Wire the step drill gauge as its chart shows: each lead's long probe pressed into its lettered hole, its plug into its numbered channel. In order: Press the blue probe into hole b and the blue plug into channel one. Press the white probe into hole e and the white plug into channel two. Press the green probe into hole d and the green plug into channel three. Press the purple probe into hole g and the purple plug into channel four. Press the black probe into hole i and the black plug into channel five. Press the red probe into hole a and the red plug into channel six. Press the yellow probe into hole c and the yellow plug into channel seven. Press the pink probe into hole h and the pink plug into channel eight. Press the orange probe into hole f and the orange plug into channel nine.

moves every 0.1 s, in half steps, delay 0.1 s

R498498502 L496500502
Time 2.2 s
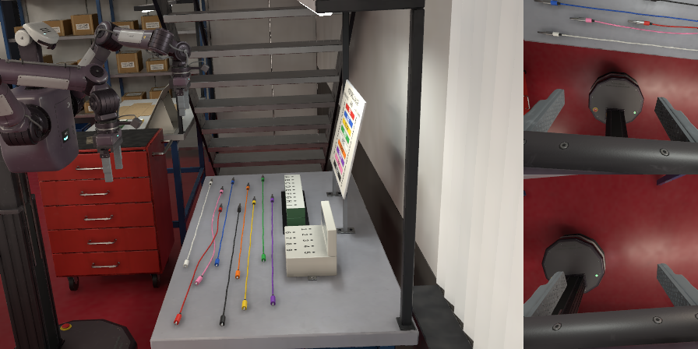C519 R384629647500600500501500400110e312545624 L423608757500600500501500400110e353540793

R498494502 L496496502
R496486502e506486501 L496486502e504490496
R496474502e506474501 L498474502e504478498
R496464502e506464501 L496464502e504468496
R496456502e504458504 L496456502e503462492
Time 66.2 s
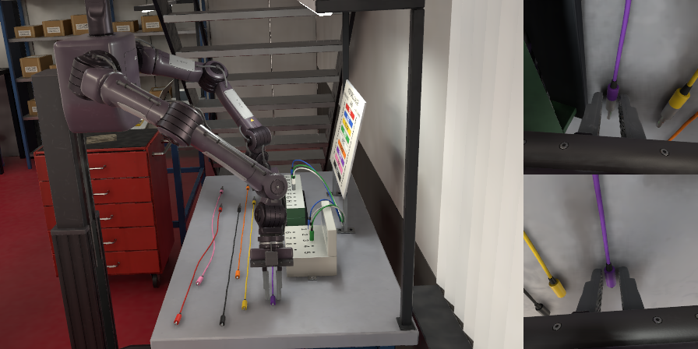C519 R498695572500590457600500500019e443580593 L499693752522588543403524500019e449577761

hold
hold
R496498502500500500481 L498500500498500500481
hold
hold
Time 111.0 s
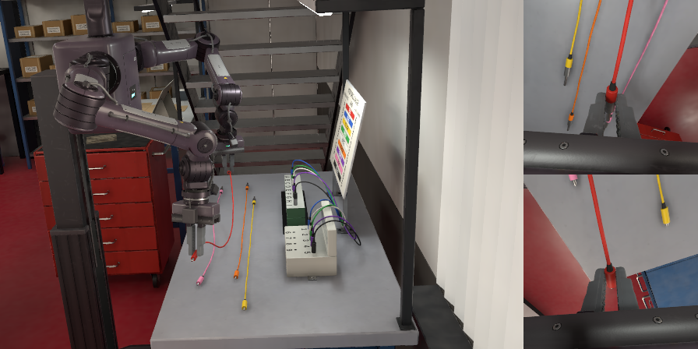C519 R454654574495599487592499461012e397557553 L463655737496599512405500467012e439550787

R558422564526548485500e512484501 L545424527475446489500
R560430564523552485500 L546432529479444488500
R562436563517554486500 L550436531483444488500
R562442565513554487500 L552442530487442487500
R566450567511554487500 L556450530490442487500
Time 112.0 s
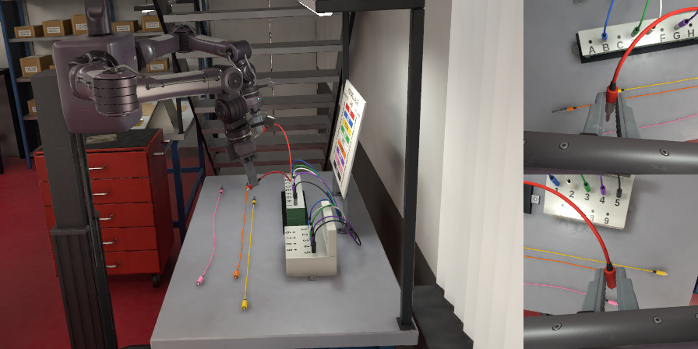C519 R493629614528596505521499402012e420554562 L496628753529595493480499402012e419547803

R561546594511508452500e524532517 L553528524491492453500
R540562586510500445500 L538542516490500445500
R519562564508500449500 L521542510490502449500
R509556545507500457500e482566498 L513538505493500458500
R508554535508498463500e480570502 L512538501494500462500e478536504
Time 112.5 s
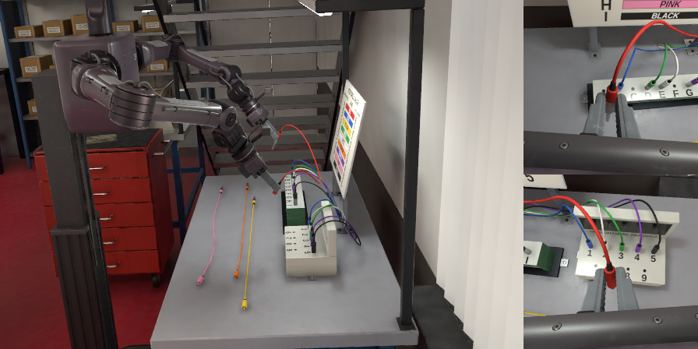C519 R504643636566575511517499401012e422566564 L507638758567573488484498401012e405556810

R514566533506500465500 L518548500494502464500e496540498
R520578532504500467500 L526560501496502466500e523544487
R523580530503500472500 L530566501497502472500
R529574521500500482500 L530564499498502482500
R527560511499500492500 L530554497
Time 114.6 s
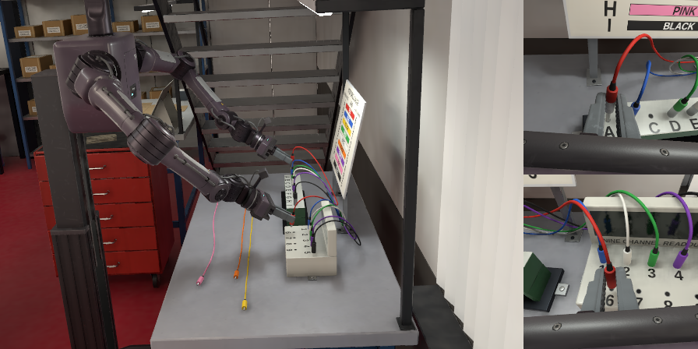C519 R515670646584553514517500401012e428588578 L519659758585551484482499402012e415572803

R500514502505500477500 L496504500496498484500
R500512500504500483500 L498506500497500488500
R498514500503500490500 L498512498
R496516500 L498516498500500498500
R498516498500500500500 L498522498e515512486
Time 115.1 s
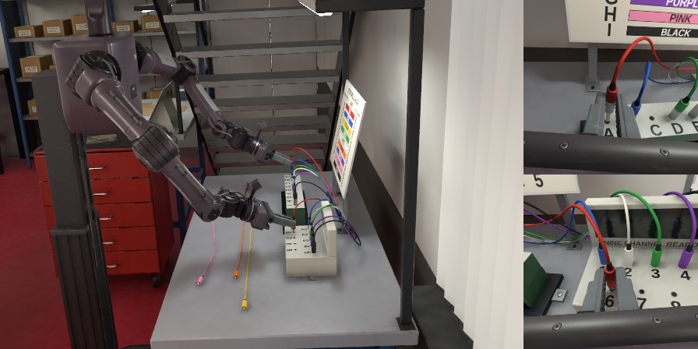C519 R515674646591539517518501402012e429593583 L519662758589542483483498402012e416576802

R496518498 L498528498e518516482
R496524498 L498532498e516520482
R496530498 L498540498
R496536498 L498544498
R496536498 L496552498
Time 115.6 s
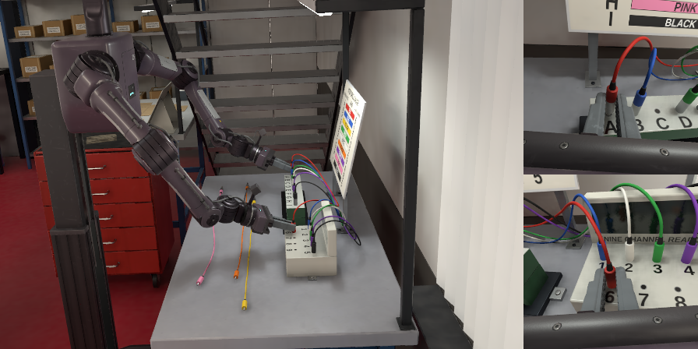C519 R515677646592537517517501402012e429596586 L519667758590539484483498401012e419581798

R496538498 L498542498
R496536498 L496534498
R496528498 L496526498
R496520498 L496518498
R496514498 L496512498
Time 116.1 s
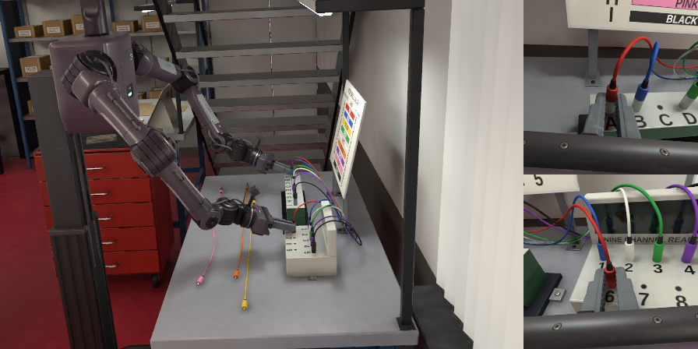C519 R515677646592535517517501401012e429597587 L519670758591538484483498401012e420584796

R496510498 L496508498
R496508498 L496506498
hold
hold
R496504498 L496502498
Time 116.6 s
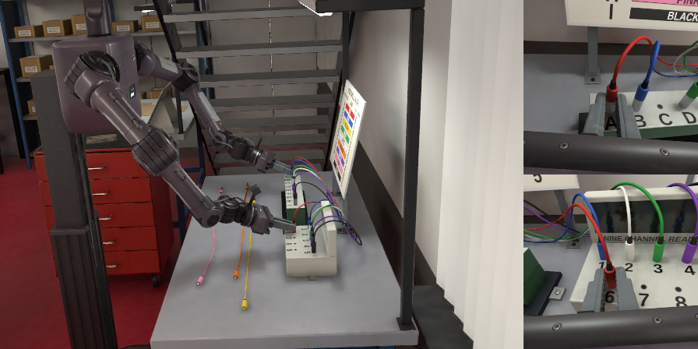C519 R515677646591537517518501402012e429596586 L519670758590540484483498401012e419582797

R496498498 L496498498
R496494498 L496496498
R496492498 L496494498
L498492498
hold
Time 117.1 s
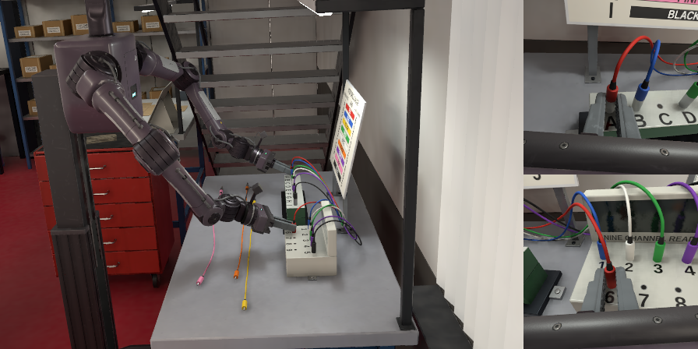C519 R516677646590540517518501402012e429595584 L519670758589542484483498402012e418581798

hold
R494496499 L496496498
R494500499500500498510e507500509 L496500498500500498510
R494500499500500498507 L496502498500500498507
R494500499500500500500
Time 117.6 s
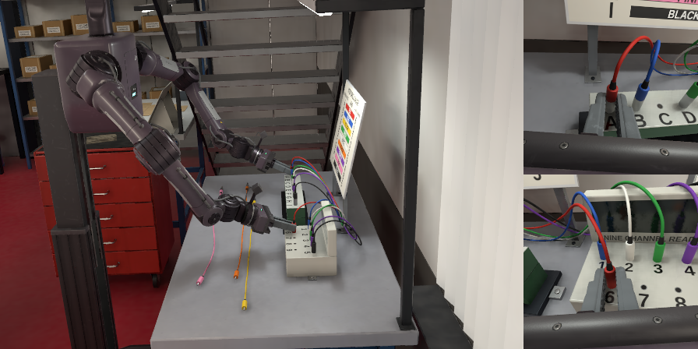C519 R516677646591539517518500402012e429595585 L519670758589542484483498402012e418581798

hold
R496500496 L498502498
hold
R498498498 L496498500
R488488497 L486488502
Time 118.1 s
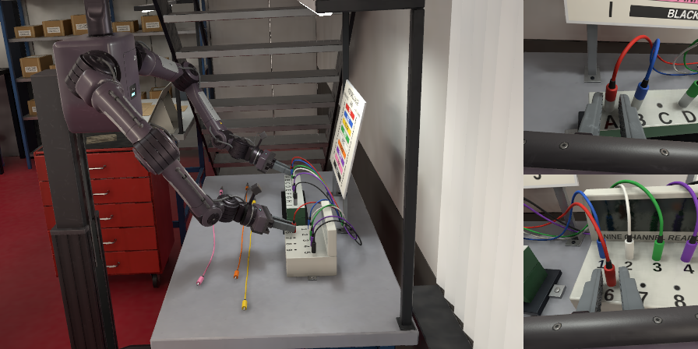C519 R515677646591539517518501402019e429595585 L519670758589542483483498402019e419582798

R473476491 L472474503
R451466477500500504500 L452464501500500504500e477466527
R433462463499500510500 L434462499503500510500
R436468449495496527500 L435470491505502526500
R445474440491494543500e457410422 L442480482509506543500
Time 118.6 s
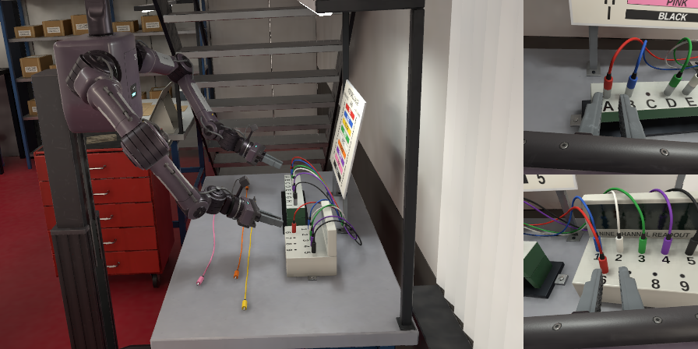C519 R503670640587546516518501402019e424589575 L507663758586548484483498401019e412574804

R459480440489486549500e463402436 L455486479512514549500
R469488443488478552500e473420459 L466494480514522551500
R475494442486472550500 L472500481516530549500
R477496442481468548500 L476502483517534546500
R478498444479464547500 L476502483519536544500
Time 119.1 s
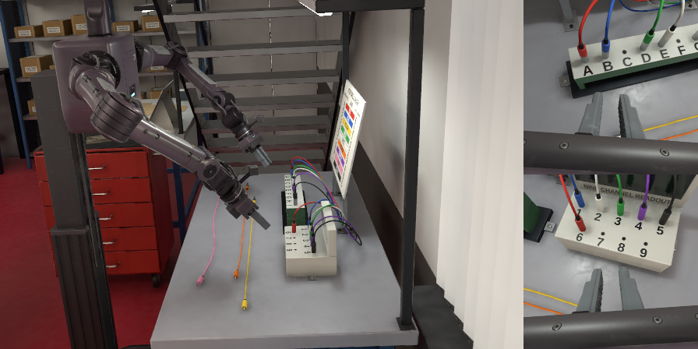C519 R493665623551583522540500408019e415565560 L496661752549585479461499408019e411562807

R479498442479462543500 L478502480523540540500
R481500442478458537500 L480506480524544536500e581484453
R483500442476454533500 L479508478524546532500e586484442
R483504442475452527500 L479510478525550525500
R483506440476448521500 L477512478522552520500
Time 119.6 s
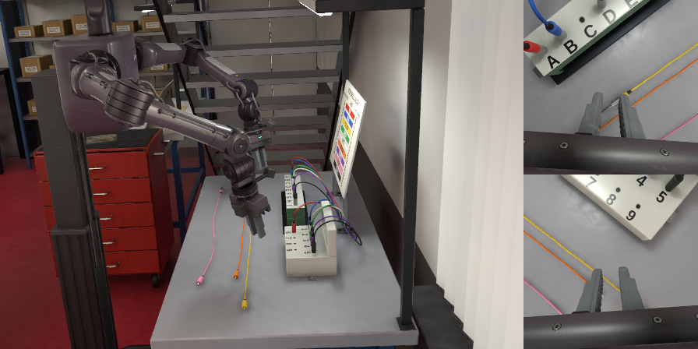C519 R489666608516598515571500429019e422560563 L491663747514598485430500429019e426559799

R481508438478446517500 L477516478522552516500
R481508440477448513500 L477516478523554511500
R481514440475448511500e533490524 L478520480523554509500
R483520438473448509500e529496523 L480526480525554507500e552500428
R485526437468452506500e518518516 L480534482531548505500
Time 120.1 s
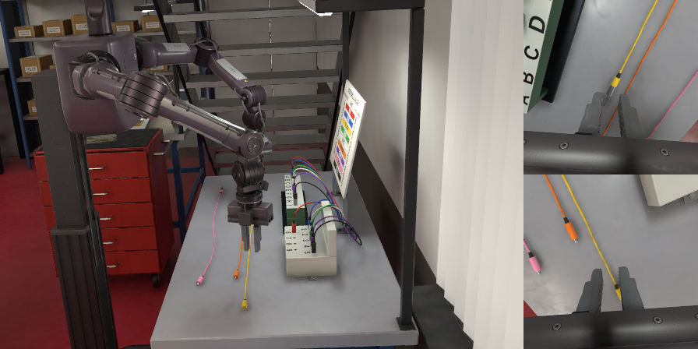C519 R485669591499600496596500473019e429557568 L485668741499600505404500473019e441558784

R485536437462458504500e518532518 L482540486537540504500
R486540447462472504500e523542526 L483546492536526502500
R490542463464488502500 L488546499534512500500
R492532479472498499500 L492536505526504499500
R495520493482500498500 L495524507516500500500
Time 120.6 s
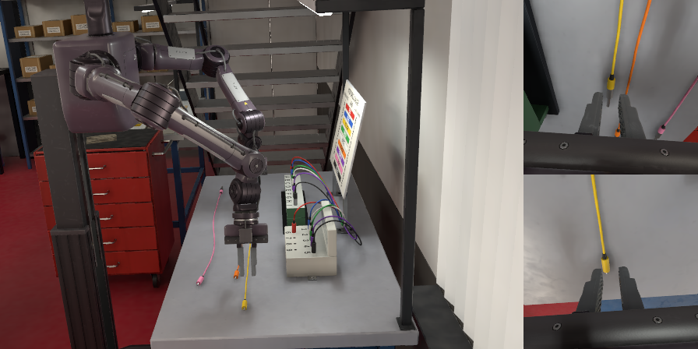C519 R482680577499593463600501500019e434564573 L482680738500593537400500500019e452564760

R498508500492500499500 L497510506508500499500
L496502502
hold
hold
hold
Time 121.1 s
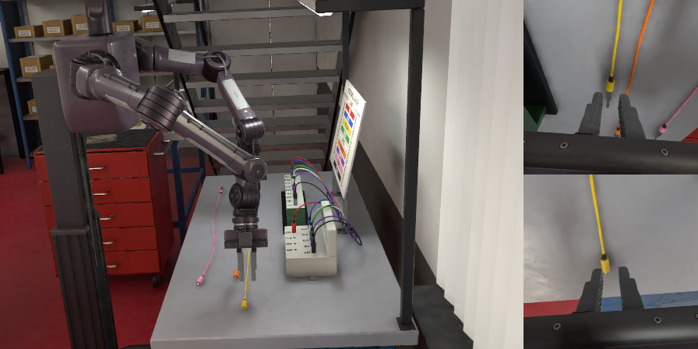C519 R482682576500591458600500500019e436567577 L482682739500591542400500501019e453567754

hold
L498500504
R497498506 L499500506
hold
R496496502498500500500
hold
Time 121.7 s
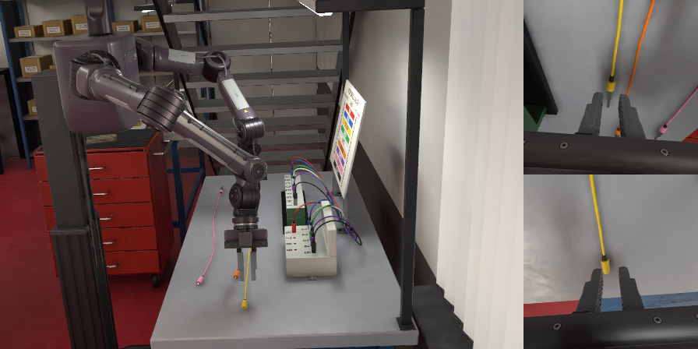C519 R482682576500591458600500500019e436567577 L482683740500591542400500501019e453567755

hold
R493506491 L497506510
R488518481 L498516520
R487530471500502500500 L497528528e493532509
R490538469 L498538532502502500500e489540509
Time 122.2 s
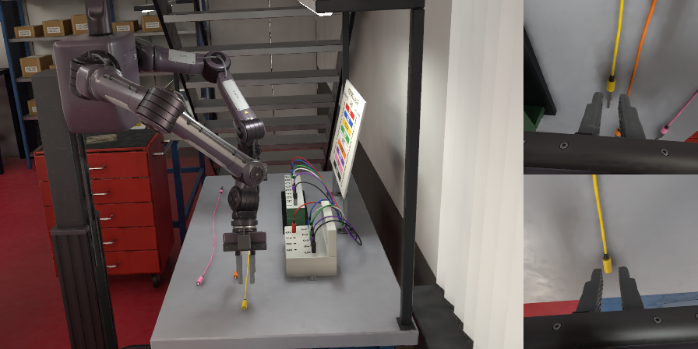C519 R481684574500591458600500500019e436568576 L482684742500591542400500500019e453568756

R491538475 L497538530e492534501
R496532484 L498532520500500500500e492530499
R497522492 L497524512e492530499
R496512496 L497514508e492522501
L498504504
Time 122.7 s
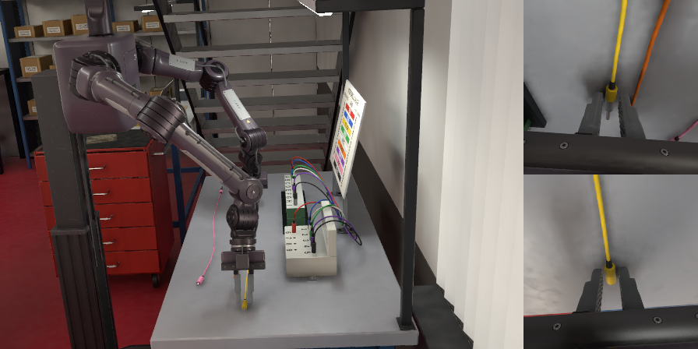C519 R479694568499591458600500499019e435573578 L482694748500590543400500501019e450577758

hold
R498498502 L498500500
R498498500500500500481 L498500500500500500481
hold
hold
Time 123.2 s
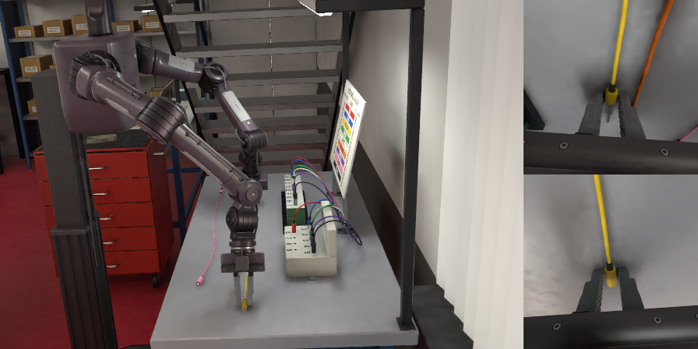C519 R479695567499591458600500499018e435574578 L482695748500590543400500501019e449578758

hold
hold
hold
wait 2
R499482506 L498484498
R499464510 L498464496
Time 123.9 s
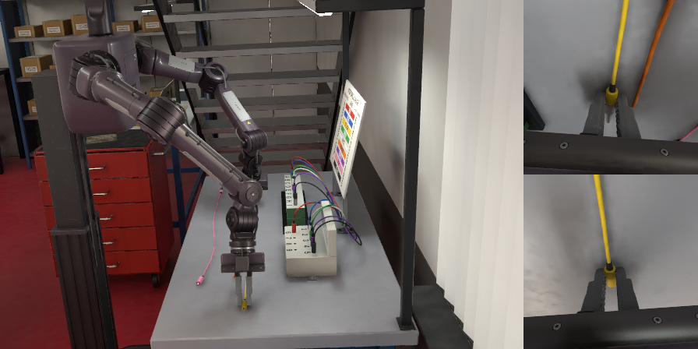C519 R479693568499591458600500499012e435573577 L482694748500590543400500501012e450577759

R502434518502502498500 L501436492496498498500
R503408526506506499500 L503410490492494499500
R508388537518516500500e485446474 L507390491482484500500
R513380545528528497500e479444472 L511382495472472499500
R518384548534538494500e477454476 L516386500465462496500e474428571
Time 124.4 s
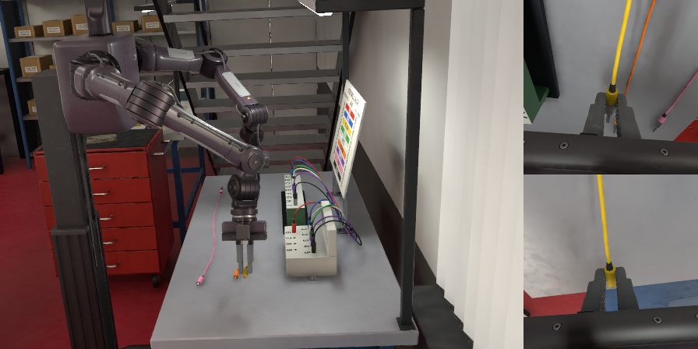C519 R481672574497594467600499490012e431563571 L484672745498594533400501492012e449566768

R520392550537546492500 L519394504463454494500e462432571
R522404548535550490500 L519406504465450490500e457442563
R523416546531552488500 L521416504468446487500e456458555
R525424545525556487500e487474491 L521426506475444489500e461476545
R525432545519558486500e494476499 L523434507481442488500
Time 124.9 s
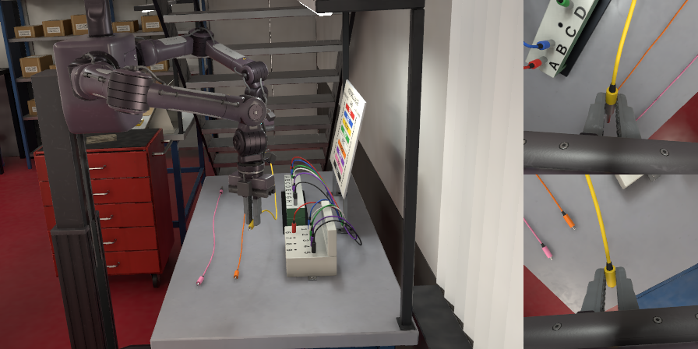C519 R488645587500600499584500447012e422553563 L490645746500600501415500447012e437549788

R527440547515560486500e496486498 L525440509487440487500
R527446545511560487500 L525446507488440487500
R529454547509560487500 L527454505490440485500
R532464553508558483500 L531460505492440483500
R538482568509552475500 L536476502489446477500
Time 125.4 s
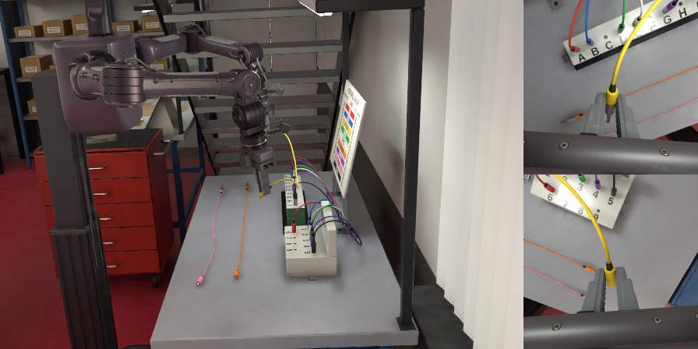C519 R496630600515599506542499409012e420550562 L497630747516598493458500409012e429547796

R539504582510542467500 L540494497488458467500
R530538587511524454500e498528496 L533520492489476453500e461524529
R519562582512506442500e478540486 L526538485488494443500e448534538
R505566566512500444500e472548487 L514544484490500445500e447544532
R499562548511500452500e473562491 L508542485491500453500e458552523
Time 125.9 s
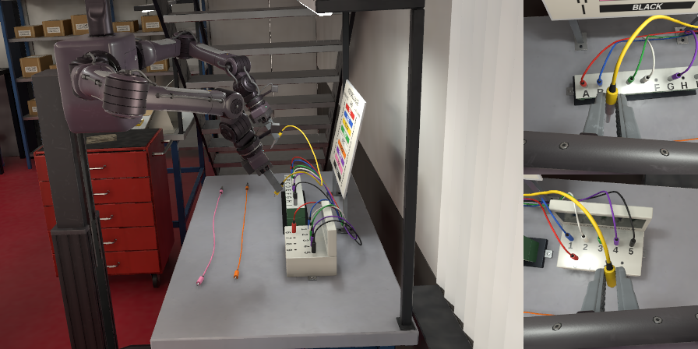C519 R505638622554584509517500402012e420555562 L507634745555583490483499402012e420552803

R502564540507498457500e480574498 L510546483491500457500e469558512
R512576535506498461500e496586515 L518558484494502460500e488564497
R518586534506500463500e508600531 L525568487496502462500e508568483
R523586528503500472500e513598543 L531570488497500470500e527564473
R528576517500500484500e521574546 L533566492498500484500
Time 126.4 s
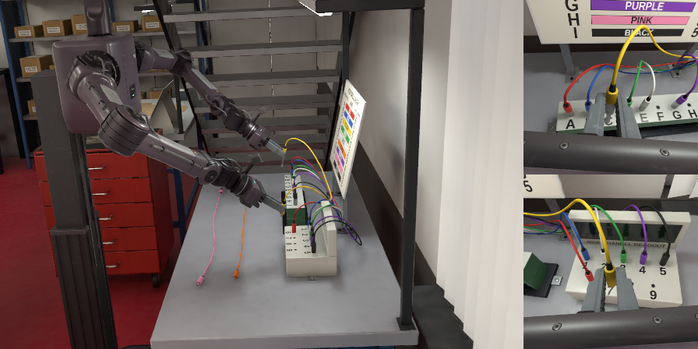C519 R508659634580558515517501402012e417576564 L513649741581557485483499401012e413568805

R525558509 L529552493
R519536504 L520532496
R508516499 L508514497
R500504498 L500502498
hold
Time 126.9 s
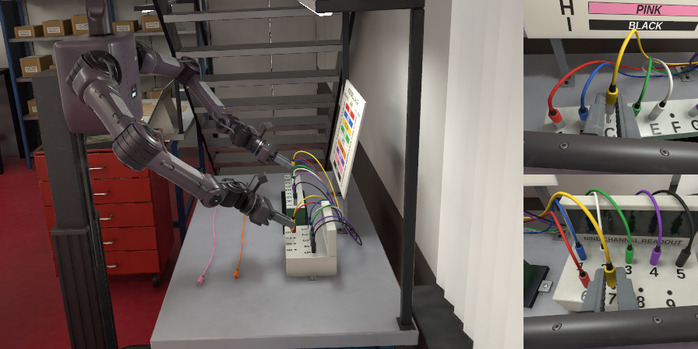C519 R514670636583554515517500402012e421588572 L519659740583553485483499401012e420576799

hold
hold
hold
hold
R498498498 L498498498
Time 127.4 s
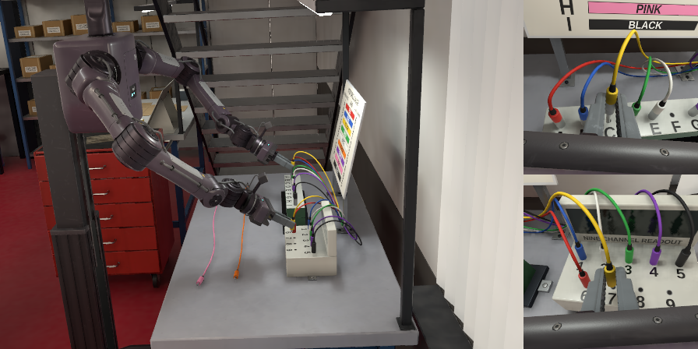C519 R514670636583554515517500402012e421588572 L519659740583553485483499401012e420577799

hold
R498498498
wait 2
R502506500503500490500 L498500498499500490500
R504514500504500479500 L498502498496500482500
R502516500504500481500 L498506498496500484500
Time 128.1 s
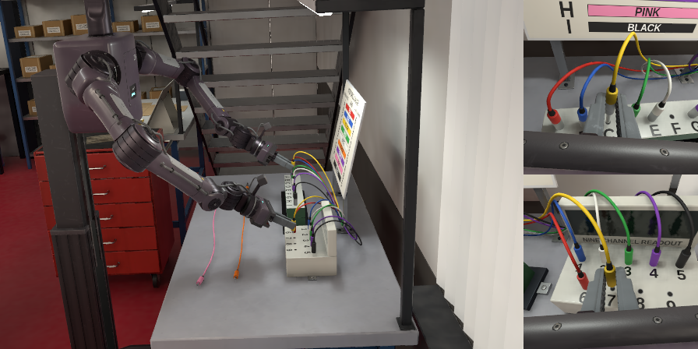C519 R515671636585550516518501402012e421589573 L519660740586549485483499401012e420577798

R500514500502500486500 L498506498498500486500
R498514500 L498510500499500492500
R496514500 L496514500
R498516498 L496522500
R498518498 L498530498
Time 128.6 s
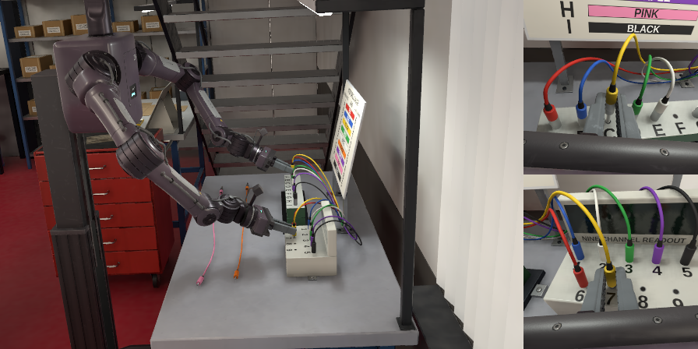C519 R515675636589542516517501402012e421595577 L519663740589542484483499402012e421582796

R498524498500500500500 L500534498
R498530498 L500538498
R498536498 L500544498
R500536498499500506500 L498552500e512520479
R498536498 L498538498
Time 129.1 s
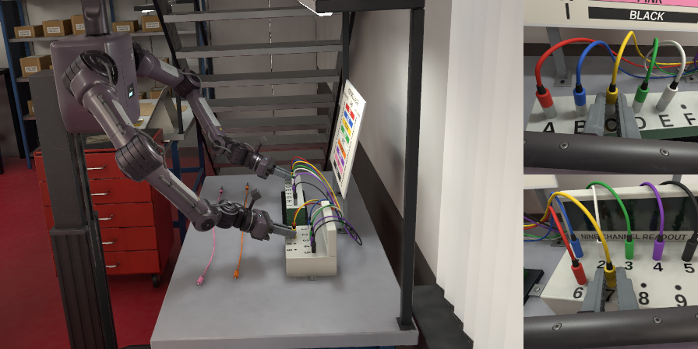C519 R515677636591538516517501401012e421598580 L519669740591539484483499401012e422588792

L498536500
R498528498 L498528500
R498520498 L498520500
R498514498 L498514500
R498508498 L498510500
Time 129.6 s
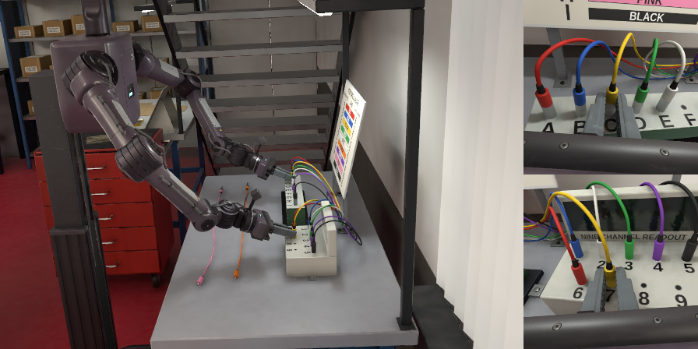C519 R515677636591539516517501401012e421598580 L519669740591539484483499401012e423588791

L498508500
hold
hold
R498504498 L498504500
R498500498e506490497 L498498500
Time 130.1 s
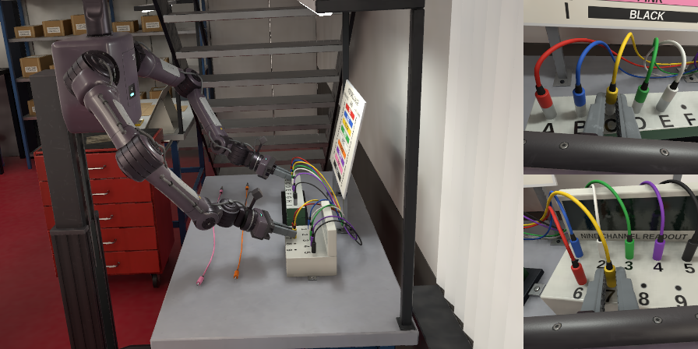C519 R515677636590540516517501402012e421597579 L519669740590540484483499402012e423587792

R496496498 L498496500
R496494498 L498494500
L498492500
hold
hold
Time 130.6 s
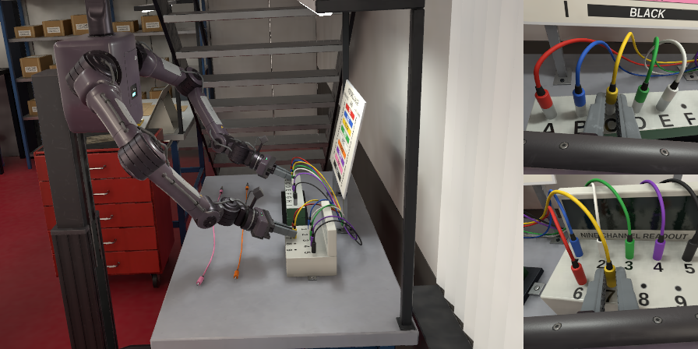C519 R515677636589542516517501402012e421596578 L519669740589542484482499402012e422586793

R496498498 L498496500
R496502498500500500510 L498500500500500498510
R496502498500500500507 L498502500500500498507
hold
hold
R496500498 L494500499
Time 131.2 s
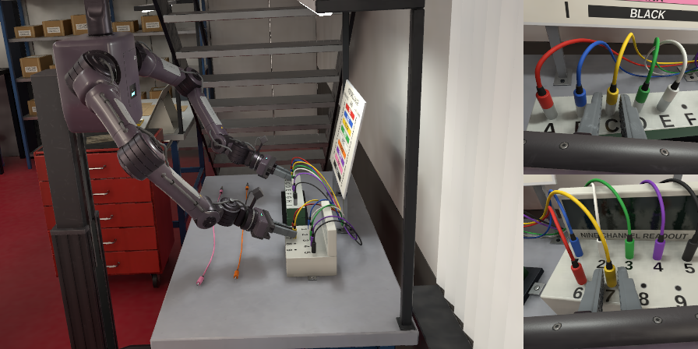C519 R515677636589542516517501402022e421596578 L520670740589542484483499402021e422586793

R486488498 L484488500
R471476495 L470478505500500502500
R449466490500500502500 L447468512500500504500
R428462484499500508500 L424466519503500508500e465460542
R415464477495498527500 L410470526505502526500
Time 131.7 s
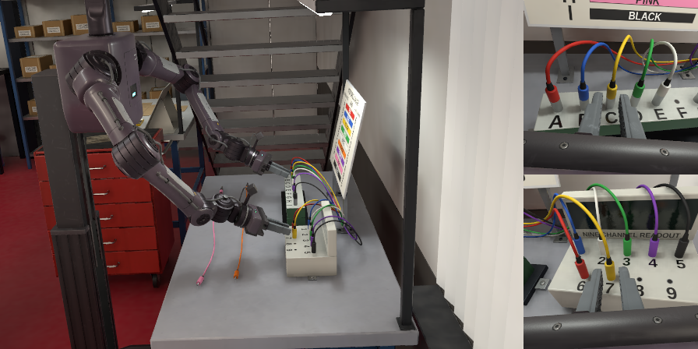C519 R509673635589543516517501402019e418593573 L513665741589543484483499402019e418583798

R415470475491494545500e463418438 L409476530509506545500
R427478480490488551500e475416453 L421486529512516551500
R440488483488480552500e486430469 L434496526514524551500
R450494482486474550500 L444502524516528551500
R453498479483472548500 L447504526520532548500
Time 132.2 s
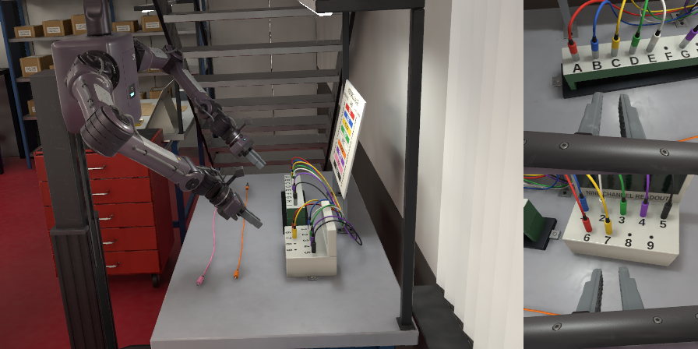C519 R488666629565574518526501403019e409574559 L491660748565574481472500404019e404565810

R453500479481468544500 L449504528521536544500
R453498479481466542500 L449504528521540540500
R453500479480464538500 L449506526524544536500
R453502479478460533500 L449510526526546531500
R456504481477458527500 L449512526525550525500
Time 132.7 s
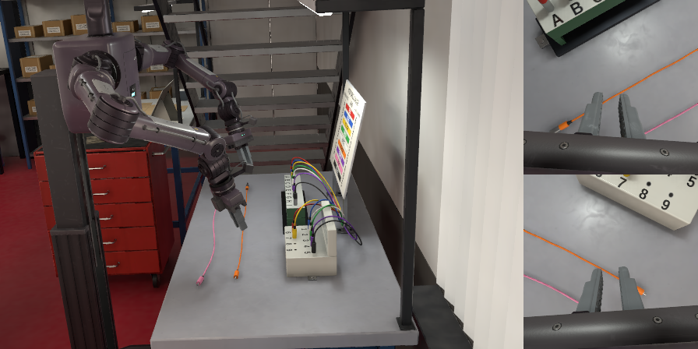C519 R476665623525595516555500416019e413568560 L477662755524595482440501420019e407561809

R456508481478456523500 L449514526522552520500
R453510479480454520500 L447518526522554516500e529494487
R451512479480454516500e532492518 L445518528524554513500
R451516477477454513500e534490520 L447522528525554511500
R451522477475456513500 L447530528527552509500
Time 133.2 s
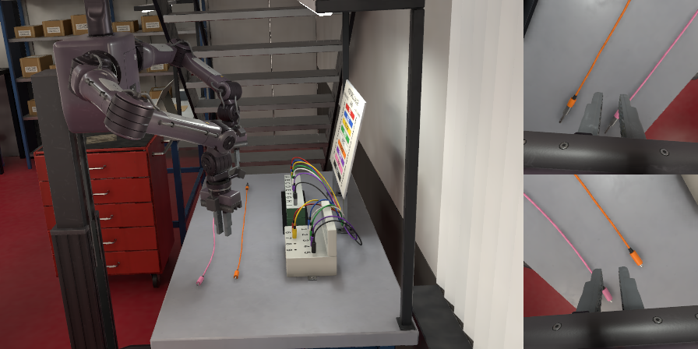C519 R462668617500600499587499451019e423566565 L461667764500600501406501465019e414560806

R453530477469460514500 L449536530531546507500
R457538477465466512500e556518550 L453542531537538504500
R466542480465480510500e565514563 L465546526536524502500
R478540480467492508500e564516571 L476546521534510500500
R487532487474498505500e547518559 L487534513526502499500
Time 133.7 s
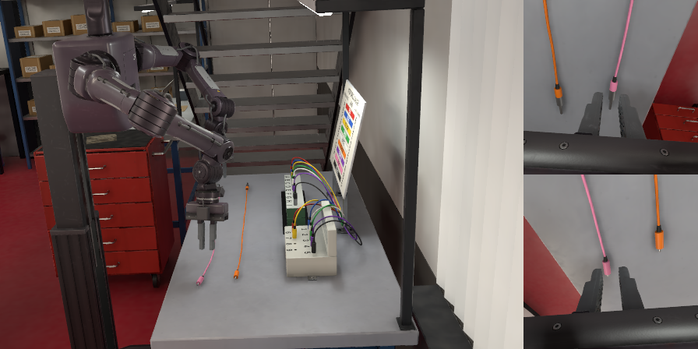C519 R452677612494596471598500478019e434569575 L450677771500596530400500498019e422565801

R493520493484500502500e531512545 L494518505514500498500
L496506500506500499500
R496500498
L496498500
hold
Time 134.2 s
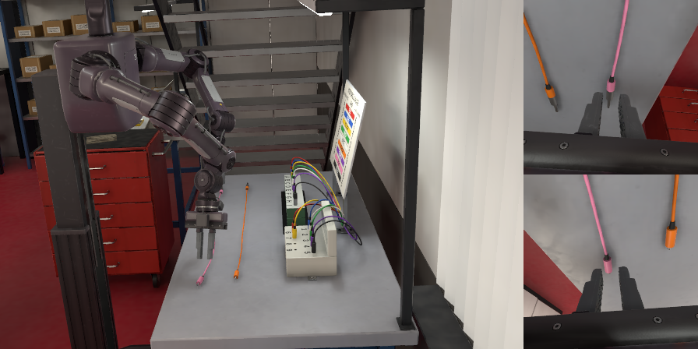C519 R450682610492591459598499479019e441572584 L449682773500591542400501500019e429569795

L498500500
R495508493 L499506508
R490518481500500502500 L498516518502500502500
R485530472 L497526528
R486538469 L497536530
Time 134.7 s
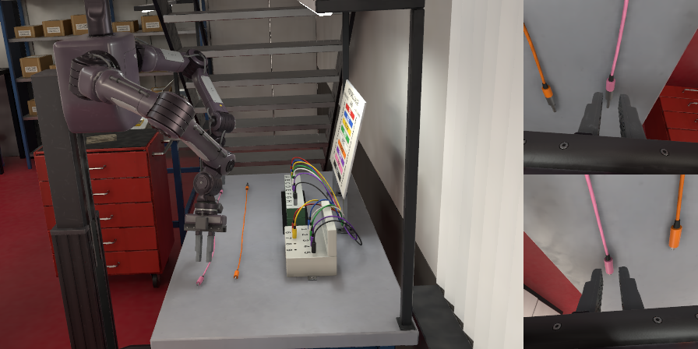C519 R449684608491591459598500479019e440573583 L448684775500590543400500499019e428570795

R489538473 L497538527
R492534481 L498532518
R495524489 L499524510
R497514494500500500500 L498514504
R498506498 L498506500
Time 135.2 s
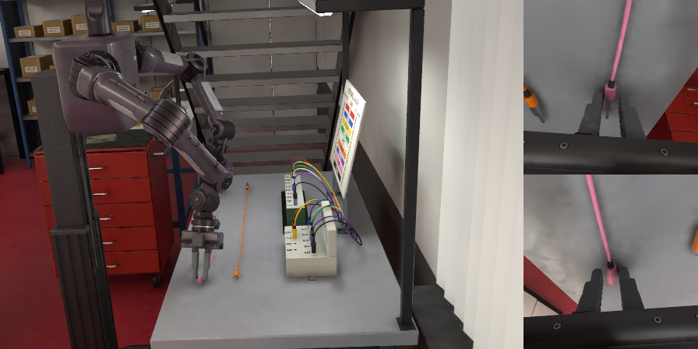C519 R447694602491591459598500479019e438577582 L448694781499590543400500499019e427573795

L498500500
L498498500
R498500498500500500481 L498498500500500500481
hold
hold
hold
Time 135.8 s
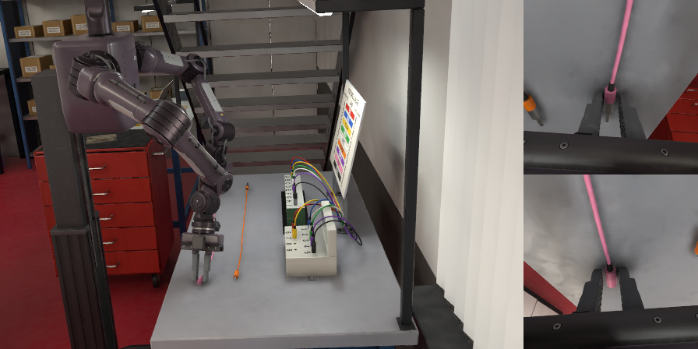C519 R447695601491591459598501479019e438577582 L448695782499590543400500500017e427574795

hold
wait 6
R496500500
hold
hold
hold
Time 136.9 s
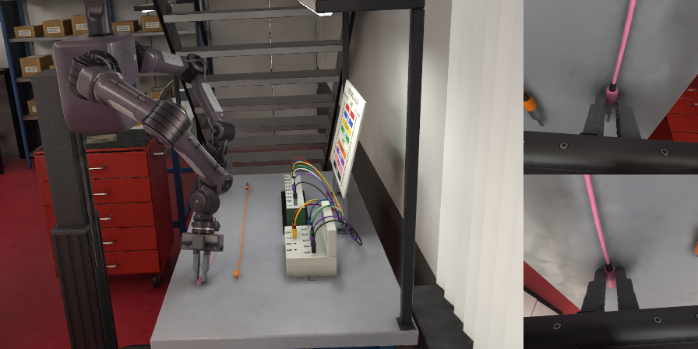C519 R447695601491590458598501479012e438577582 L448695782499590543400500500012e427574795

R500486502 L500484496
R502468504 L501468492
R507442507502502500500e503468490 L506444485498498500500
R513418511506504497500e500448480 L513420476494496501500
R523398509514510496500e479440458 L522398467486488500500
